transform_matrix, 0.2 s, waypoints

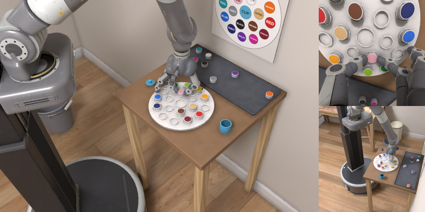R 531 87 837, -2 1 -100, -81 58 2, 21, tips 0 -22 175, 30 95 176, 0 22 177, -30 95 176. Base. Camera 312 -786 1687, 10 69 -72, 98 -21 -7
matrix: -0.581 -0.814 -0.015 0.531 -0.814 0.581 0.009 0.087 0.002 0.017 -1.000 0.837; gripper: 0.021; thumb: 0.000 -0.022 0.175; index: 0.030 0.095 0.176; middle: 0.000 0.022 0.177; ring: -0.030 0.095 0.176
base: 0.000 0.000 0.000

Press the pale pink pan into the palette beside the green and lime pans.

matrix: -0.581 -0.814 -0.014 0.531 -0.814 0.581 0.008 0.087 0.002 0.016 -1.000 0.839; gripper: 0.007; thumb: 0.000 -0.023 0.175; middle: 0.000 0.021 0.177
